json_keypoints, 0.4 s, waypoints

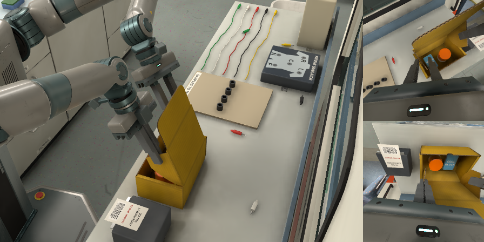R 619 -99 170, 43 -7 -90, 22 98 3, 2. L 626 72 171, 50 -28 -82, -49 -87 0, 30. Base. Camera 849 -760 956, -18 71 -69, 97 24 0
{"right": {"points": [568.1, -91.0, 278.0, 616.9, -109.6, 169.4, 621.7, -88.0, 170.1]}, "left": {"points": [565.5, 105.1, 268.9, 613.7, 49.6, 170.8, 638.4, 93.6, 170.9]}, "base": [0.0, 0.0, 0.000]}

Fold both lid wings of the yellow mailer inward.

{"right": {"points": [528.6, -85.3, 246.8, 599.5, -107.2, 151.7, 604.2, -83.8, 152.8]}, "left": {"points": [550.2, 107.6, 252.8, 597.8, 52.0, 154.5, 622.4, 95.6, 154.5]}, "base": [0.0, 0.1, 0.000]}
